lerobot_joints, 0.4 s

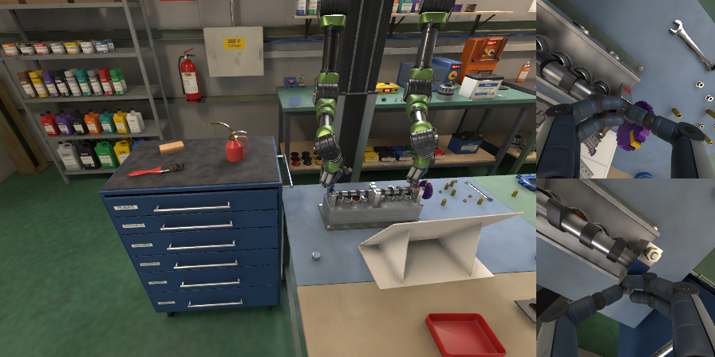R joints 13 13 69 26 -113 43, 482 -264 157, -1 0 -100, 61 -79 -1, 3, tips 0 -12 127, 12 6 129, -12 12 131. L joints -21 16 64 -24 -113 -39, 483 109 155, 0 0 -100, -54 84 0, 1, tips 0 8 128, 12 -11 130, -12 -8 130. Torso joints 841. Base. Camera 1364 -581 802, -83 4 -56, 6 100 -2
{"right_j1.pos": 12.7, "right_j2.pos": 13.2, "right_j3.pos": 68.7, "right_j4.pos": 26.4, "right_j5.pos": -112.7, "right_j6.pos": 43.0, "right_grip.pos": 2, "right_thumb_x.pos": 0.0, "right_thumb_y.pos": -11.6, "right_thumb_z.pos": 126.5, "right_index_x.pos": 11.5, "right_index_y.pos": 5.6, "right_index_z.pos": 128.9, "right_middle_x.pos": -11.5, "right_middle_y.pos": 11.5, "right_middle_z.pos": 131.4, "left_j1.pos": -21.4, "left_j2.pos": 16.1, "left_j3.pos": 64.4, "left_j4.pos": -24.2, "left_j5.pos": -112.6, "left_j6.pos": -38.5, "left_grip.pos": 1, "left_thumb_x.pos": 0.0, "left_thumb_y.pos": 8.5, "left_thumb_z.pos": 128.4, "left_index_x.pos": 11.5, "left_index_y.pos": -11.4, "left_index_z.pos": 130.0, "left_middle_x.pos": -11.5, "left_middle_y.pos": -8.3, "left_middle_z.pos": 129.6, "t1.pos": 840.6, "forward.pos": 0.0, "left.pos": 0.0, "turn_left.pos": 0.0}

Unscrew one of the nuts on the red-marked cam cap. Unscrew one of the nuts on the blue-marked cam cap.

{"right_j1.pos": 16.2, "right_j2.pos": 4.9, "right_j3.pos": 79.9, "right_j4.pos": 39.5, "right_j5.pos": -90.8, "right_j6.pos": 80.7, "right_grip.pos": 18, "right_thumb_x.pos": 0.0, "right_thumb_y.pos": -19.1, "right_thumb_z.pos": 128.8, "right_index_x.pos": 11.5, "right_index_y.pos": 22.7, "right_index_z.pos": 130.3, "right_middle_x.pos": -11.5, "right_middle_y.pos": 19.6, "right_middle_z.pos": 130.9, "left_j1.pos": -21.4, "left_j2.pos": 16.3, "left_j3.pos": 64.1, "left_j4.pos": -24.0, "left_j5.pos": -112.5, "left_j6.pos": -38.7, "left_grip.pos": 0, "left_thumb_x.pos": 0.0, "left_thumb_y.pos": 1.0, "left_thumb_z.pos": 123.6, "left_index_x.pos": 11.5, "left_index_y.pos": -4.8, "left_index_z.pos": 127.0, "left_middle_x.pos": -11.5, "left_middle_y.pos": -2.6, "left_middle_z.pos": 126.9, "t1.pos": 840.5, "forward.pos": 0.1, "left.pos": 0.0, "turn_left.pos": 0.0}
